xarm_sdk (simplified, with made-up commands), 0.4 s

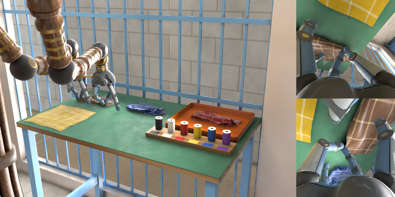R 696 26 6, 10 0 -99, 92 -38 9, 0, tips 0 -22 175, 116 0 177, 0 -4 172, -115 0 177. L 682 210 12, 10 0 -100, -92 37 -9, 0, tips 0 4 181, 116 0 177, 0 -14 183, -116 0 177. Base. Camera -658 -1056 618, 81 49 -33, 51 -86 -2
right.set_servo_cartesian([695.5, 25.8, 6.2, 174.7, -2.3, 68.1])
right.set_gripper_position(0)
right.move_thumb(0.0, -21.6, 175.5)
right.move_index(115.8, 0.0, 177.3)
right.move_middle(-0.3, -3.9, 171.9)
right.move_ring(-115.1, 0.0, 177.2)
left.set_servo_cartesian([682.3, 210.4, 11.9, -174.8, 2.3, -111.8])
left.set_gripper_position(0)
left.move_thumb(0.0, 3.9, 180.9)
left.move_index(115.8, 0.0, 176.7)
left.move_middle(-0.5, -14.4, 183.1)
left.move_ring(-115.9, -0.2, 177.1)
base.move(0.0, 0.0, 0.0)

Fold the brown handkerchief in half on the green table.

right.set_servo_cartesian([692.2, 25.9, 3.4, 175.2, -2.0, 68.0])
right.move_thumb(0.0, -5.3, 165.9)
right.move_index(115.7, 0.0, 177.4)
right.move_middle(-0.3, -25.6, 153.6)
right.move_ring(-115.8, 0.0, 177.3)
left.set_servo_cartesian([679.0, 210.6, 9.1, -175.2, 1.9, -111.8])
left.move_thumb(0.0, -26.9, 161.7)
left.move_index(116.1, 0.0, 176.4)
left.move_middle(-0.5, 31.0, 148.3)
left.move_ring(-115.5, -0.2, 177.2)
base.move(0.0, -0.1, 0.0)
